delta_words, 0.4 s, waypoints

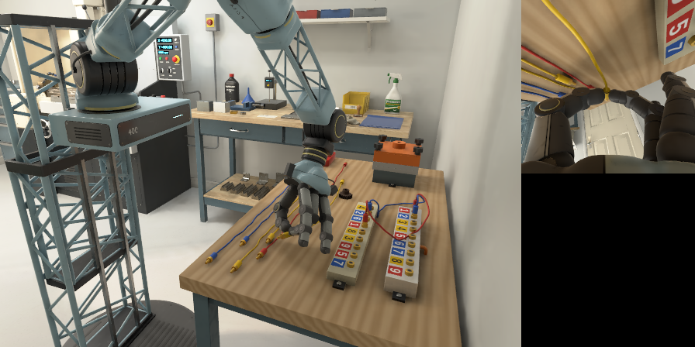R 68 415 722, -33 83 -46, 51 -26 -82, 5, tips 0 -17 158, 30 97 176, 0 11 161, -30 94 177. Base. Camera 1350, 0 35 94, 100 0 0

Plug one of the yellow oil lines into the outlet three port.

R right 20 up 50 tipaway 4 ccw 1 tipright 5 close 5t500509495i500499500m500485490r500500500 B501500500
